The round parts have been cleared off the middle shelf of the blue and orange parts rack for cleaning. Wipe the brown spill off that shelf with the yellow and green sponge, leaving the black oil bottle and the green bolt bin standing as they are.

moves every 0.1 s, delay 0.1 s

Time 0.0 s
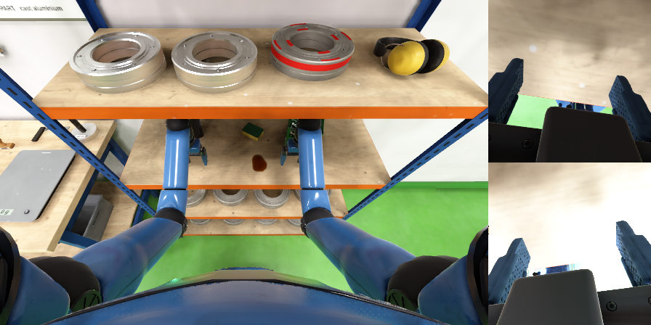C556 R549677367500600500600500500094e548644291 L441678367500600500600500500094e441644291

hold
R497499501502498501500
R492499504506496502500
R486499507509494503500
R481498509512491504500
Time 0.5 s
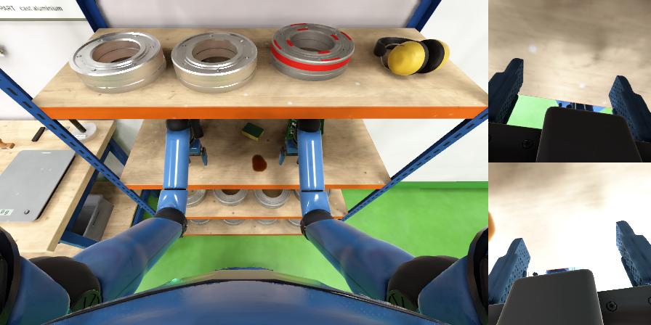C556 R547677368498600504600501503094e548645290 L441678367500600500600500500094e440644291

R479498510514490505500
R479497510515490506500
R478497510515490506500
R478497510515490505500
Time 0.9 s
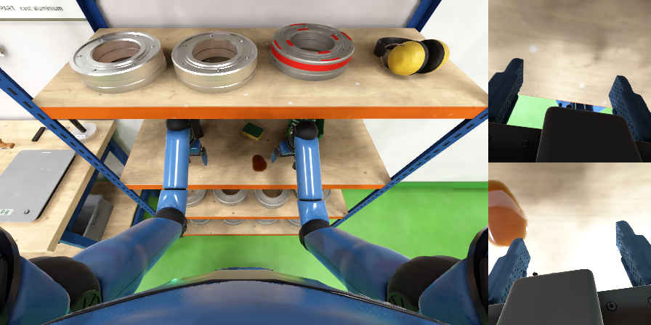C556 R537676373488596526598507520094e547648284 L441678367500600500600500500094e441644291

R479496514515490505500
R479496518515489505500
R479497524515489505500
R479497531514490506500
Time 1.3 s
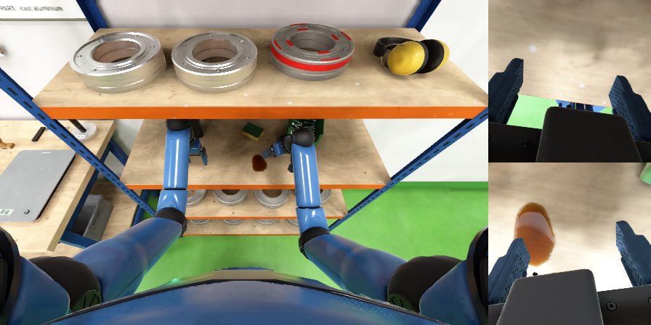C556 R527675380475586544592507537094e546650279 L441678367500600500600500500094e441644291

R480495536514490506500
R481495537515490505500
R481496536515490505500
R481495534514490505500
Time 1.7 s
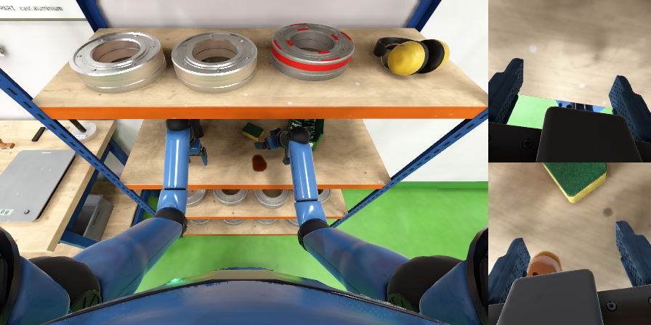C556 R518673395461573556585505553094e546648283 L441678367500600500600500500094e441644291

R485495528512492504500
R489497522509494503500
R493498513505497502500
R498498505502499501500
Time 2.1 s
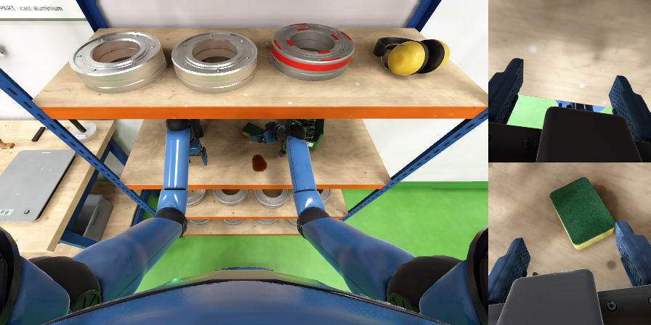C556 R512672407451561562578500562094e546644291 L441678367500600500600500500094e441644291

hold
R500500499 L500499499
hold
hold
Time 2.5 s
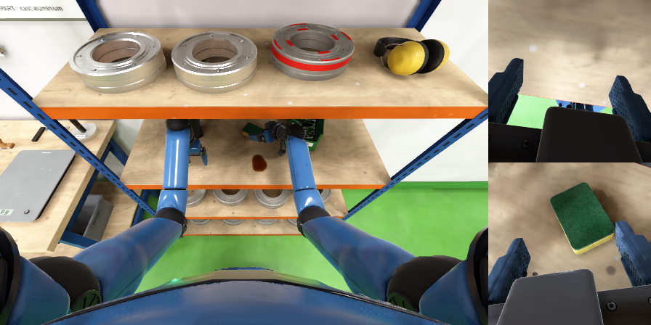C556 R512672408450560562578500563094e546644292 L441678367500600500600500500094e441644291

R497506511498499499500
R495512522497499498500
R492516526497500497500
R489521526497500497500
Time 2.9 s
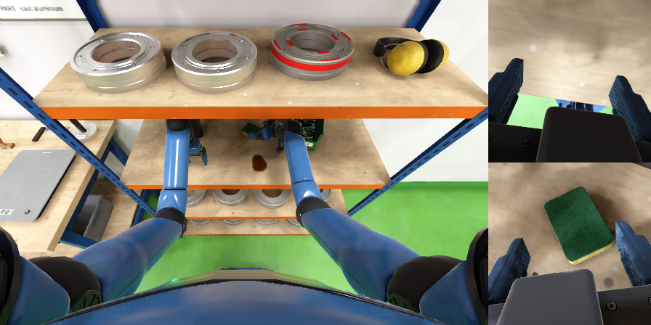C556 R510675414451563560577500563094e545640298 L441678367500600500600500500094e440644291

R489520521
R490516514
R492512509
R495508506
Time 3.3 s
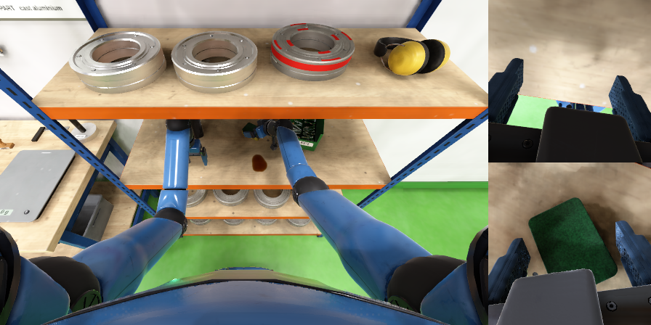C556 R506683421452565558577500564094e542630309 L441678367500600500600500500094e441644291

R498504503
hold
hold
hold
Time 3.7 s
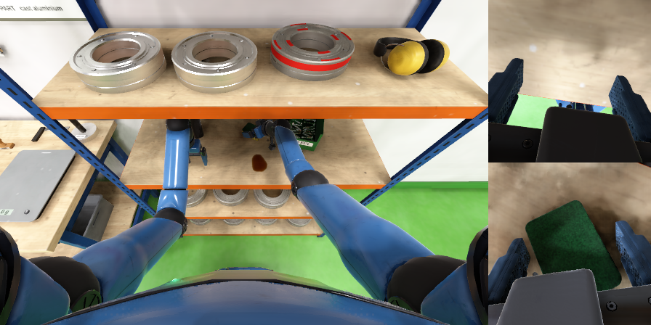C556 R504685424452565559577500563094e541626312 L441678367500600500600500500094e441644291

R500500499500500500460
R500499499500500500460
R500499500500500500460
hold
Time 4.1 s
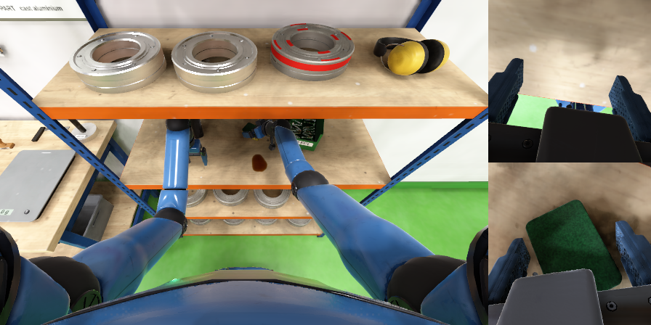C556 R504685423452565559577500563091e541627312 L441678367500600500600500500094e441644291

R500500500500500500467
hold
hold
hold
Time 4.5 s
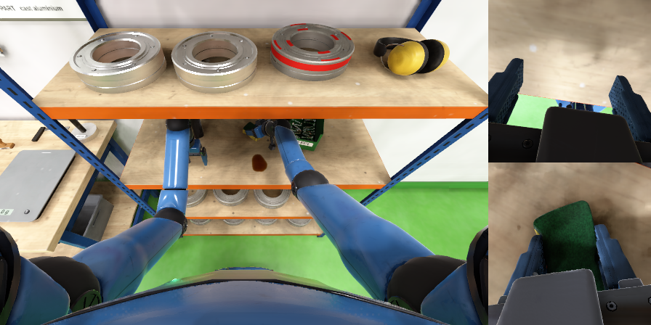C556 R504685424452565559577500563053e541626312 L441678367500600500600500500094e441644291

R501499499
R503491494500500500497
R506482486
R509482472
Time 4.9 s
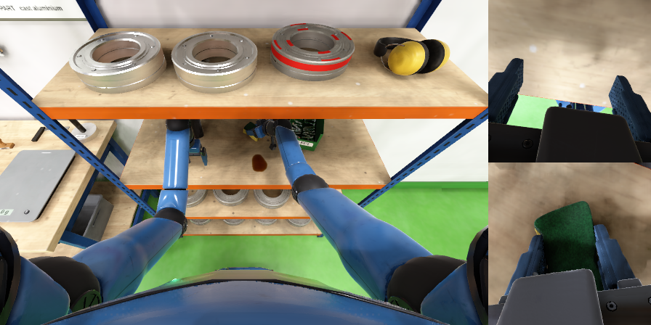C556 R505683421452565558577500563054e541629310 L441678367500600500600500500094e441644291

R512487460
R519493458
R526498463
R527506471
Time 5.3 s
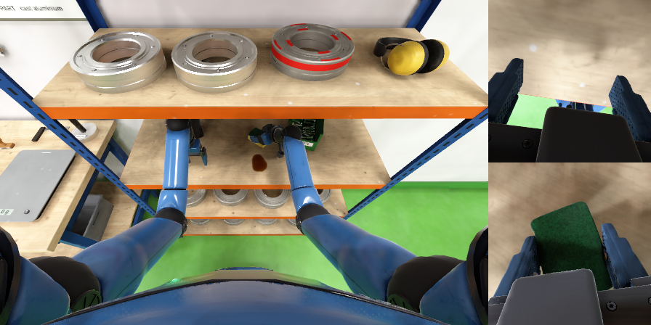C556 R511678407452565559578500563067e545643293 L441678367500600500600500500094e441644291

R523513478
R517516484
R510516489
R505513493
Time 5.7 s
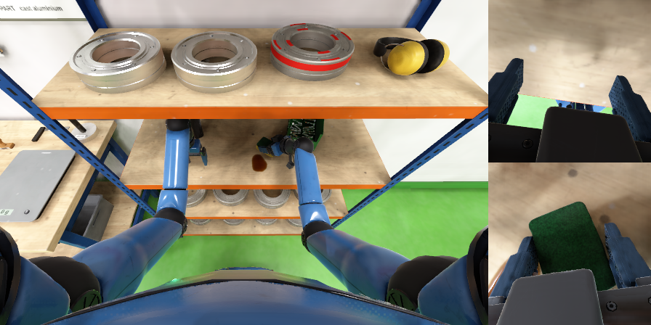C556 R522683396452565559577500563071e548649282 L441678367500600500600500500094e440644291

R503509495
R502507496
hold
hold
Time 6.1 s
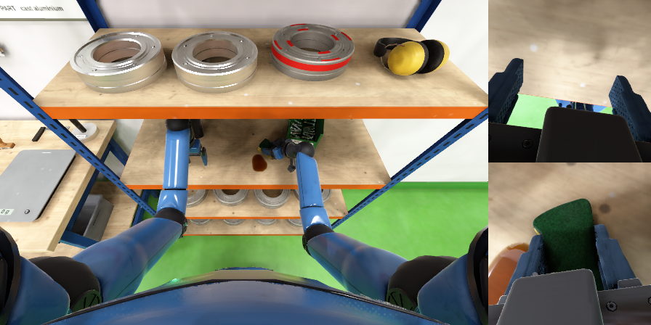C556 R523686395452564559577499563052e549650280 L441678367500600500600500500094e441644291

R501504499498500499500
hold
hold
R494504494
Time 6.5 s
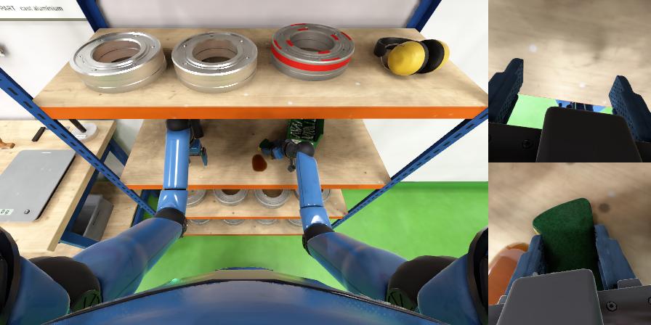C556 R523686395452565559577500563052e549649280 L441678367500600500600500500094e441644291

R488504488
R481503483
R476503479
R473504477
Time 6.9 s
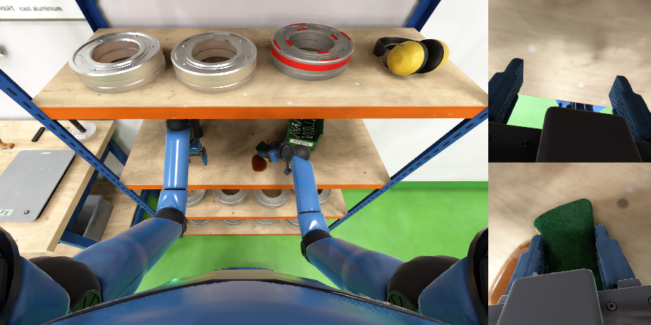C556 R517686390452565559577499563052e547651276 L441678367500600500600500500094e440644291

R473504477
R473503478
R473503478
R475504477
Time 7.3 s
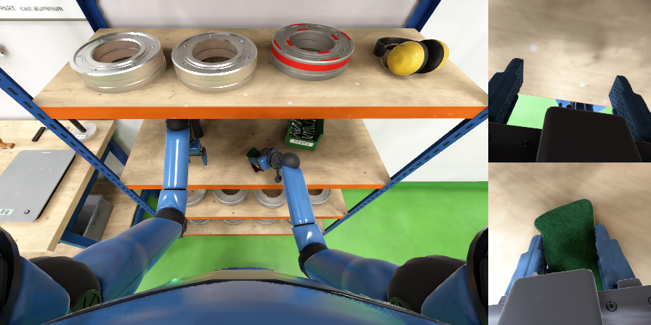C556 R506686381453565559578499563052e545654268 L441678367500600500600500500094e440644291

R479504475
R492503473
R507503474
R519504486
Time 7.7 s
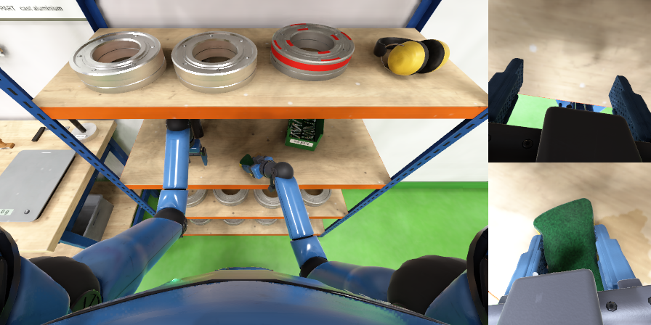C556 R501686370453565559578499563052e545655259 L441678367500600500600500500094e441644291

R526504499
R528503511
R527503519
R527503522
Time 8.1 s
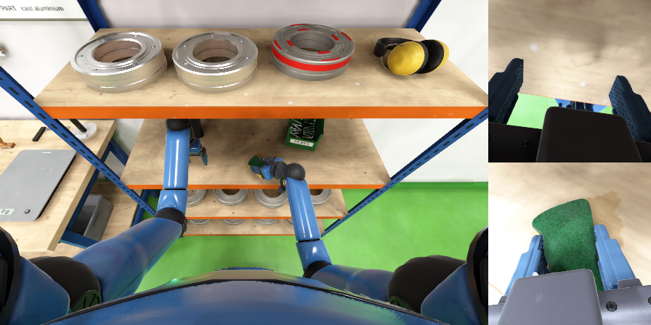C556 R511686372452565559577500564052e547656257 L441677367500600500600500500094e441644292

R526503522
R526503522
R526503521
R522503518
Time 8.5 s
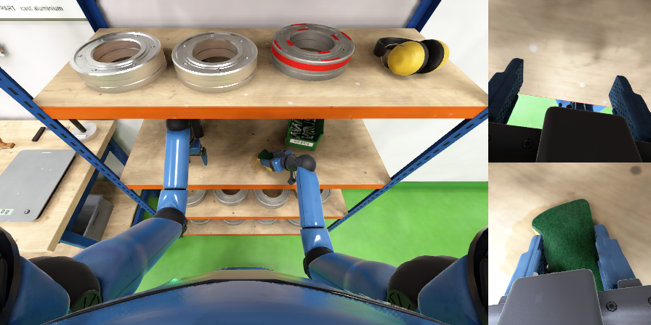C556 R521686379452565558577500564052e549654266 L441678367500600500600500500094e441644291

R518503514
R511503509
hold
hold
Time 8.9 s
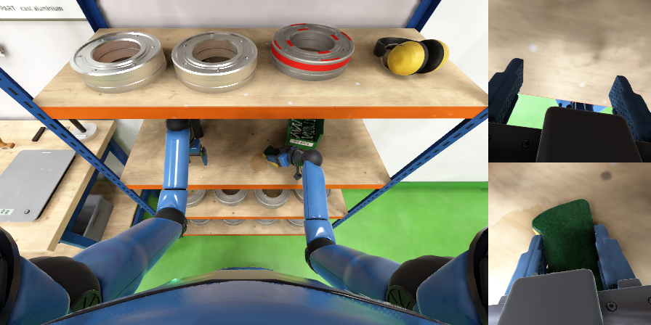C556 R528686385452565558577500564052e550653271 L441678367500600500600500500094e441644291

hold
R497493506
R493482512
R483477522
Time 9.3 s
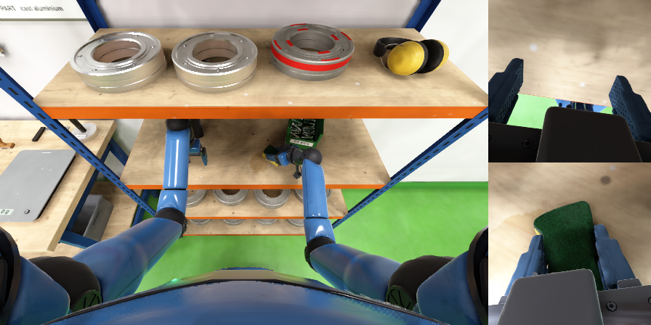C556 R527684387452566558577500563052e550652272 L441678367500600500600500500094e441644292

R475479530
R472486537
R472495540
R476500541 L500500500
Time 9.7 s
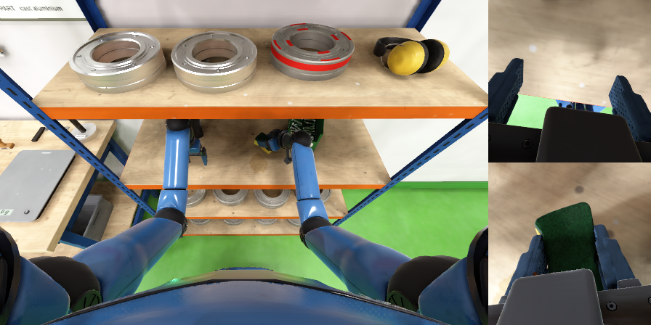C556 R516677401452566558577500564052e547647285 L441678367500600500600500500094e441644291

R480503540
R484507535
R487511528
R490513520
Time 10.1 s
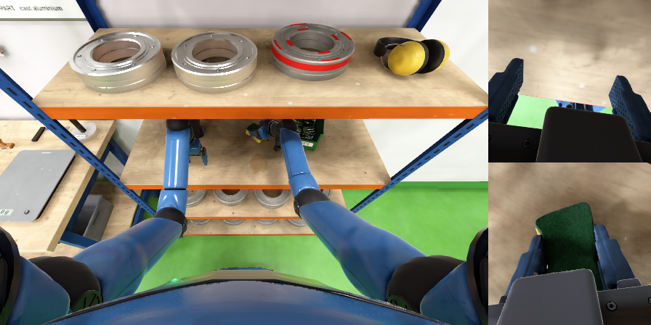C556 R508679417452566558577500564052e543636302 L441678367500600500600500500094e441644291

R493513514
R496511508
R498508504
R500505501
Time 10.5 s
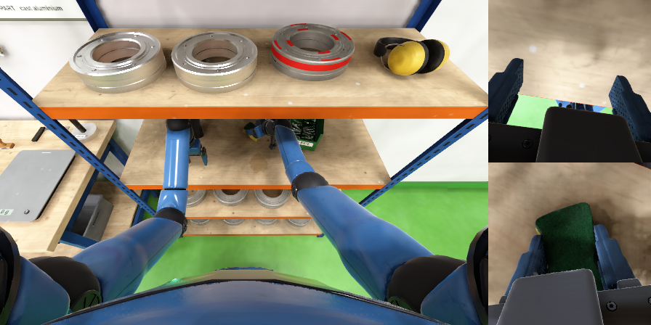C556 R505684423452566558577500564052e541627311 L441678367500600500600500500094e441644291

hold
hold
hold
R500501500500500500540
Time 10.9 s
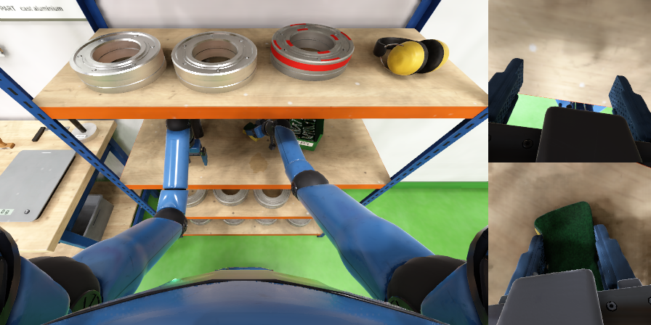C556 R504685424452566558577500563052e541626312 L441678367500600500600500500094e441644291

R500501500500500500540
R500501500500500500540
R500501500500500500540
R500500500500500500529
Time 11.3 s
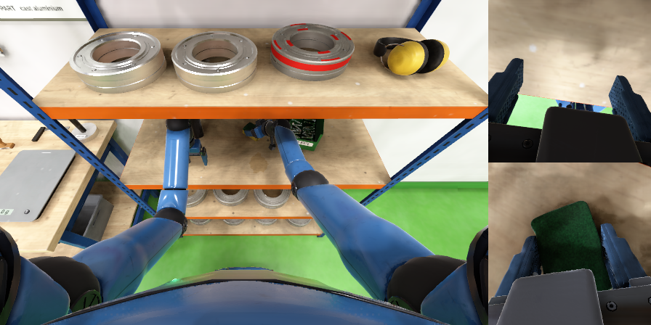C556 R504685423452566558577500563072e541626312 L441678367500600500600500500094e441644291

hold
hold
hold
R503495497
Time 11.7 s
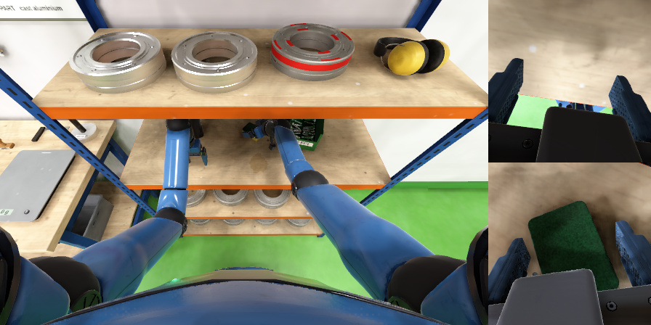C556 R504685423452566558577500564094e541626312 L441678367500600500600500500094e441644291

R508487491
R512480481
R514476472
R513476464
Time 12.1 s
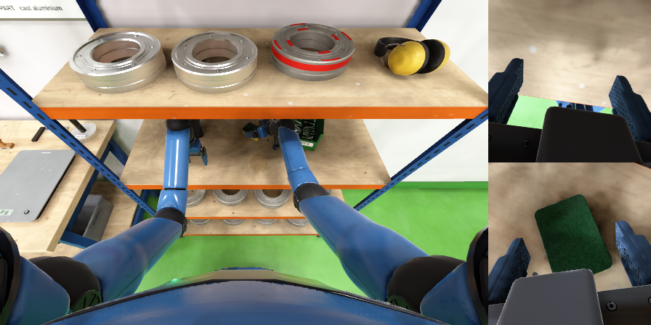C556 R508679417452566558577500563094e543633305 L441678367500600500600500500094e441644291

R508481458
R504485455
R501488455
R500490459
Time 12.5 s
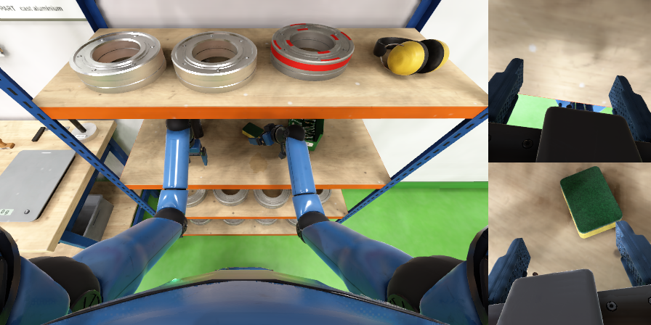C556 R512671399453566559578499563094e545645288 L441678367500600500600500500094e440644291

R500493468
R500495479
R500498491
hold
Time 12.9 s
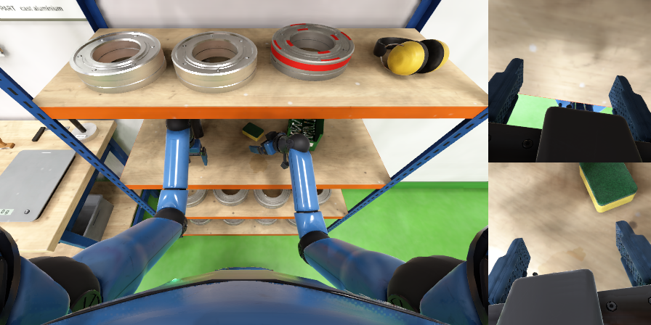C556 R512668387453566559578499563094e546651276 L441678367500600500600500500094e441644291

hold
hold
hold
hold
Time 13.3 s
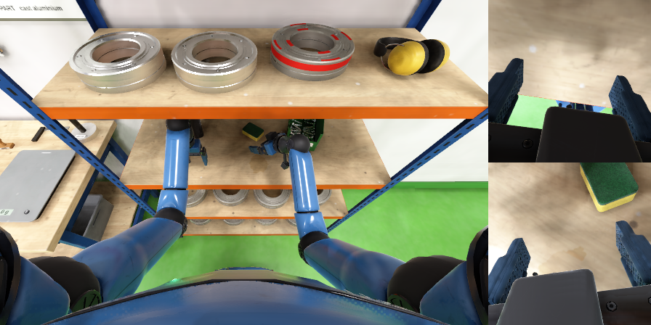C556 R512668387452566558577500563094e546651276 L441678367500600500600500500094e441644291

hold
hold
hold
hold
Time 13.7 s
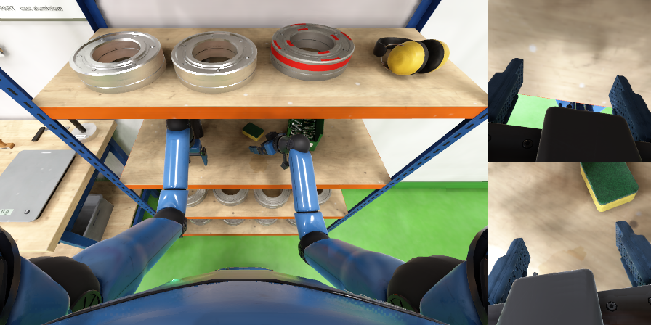C556 R512668387452566558577500563094e546651276 L441678367500600500600500500094e441644291

hold
hold
hold
hold
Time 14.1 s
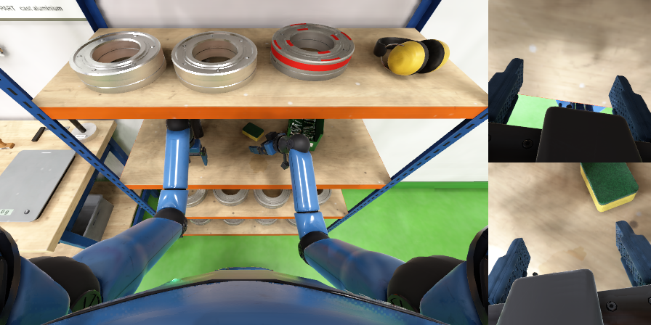C556 R512668387452566558577500563094e546651276 L441678367500600500600500500094e441644291

hold
hold
hold
hold
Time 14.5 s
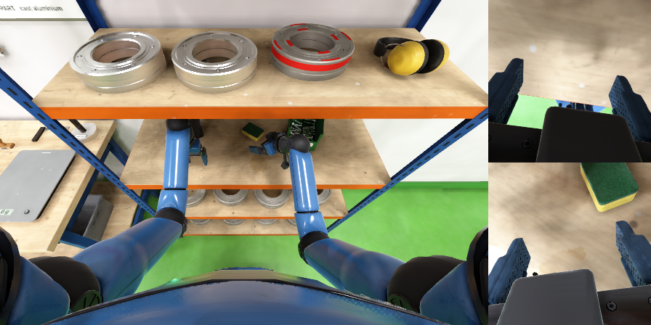C556 R512668387452566558577500563094e546651276 L441678367500600500600500500094e441644291

done
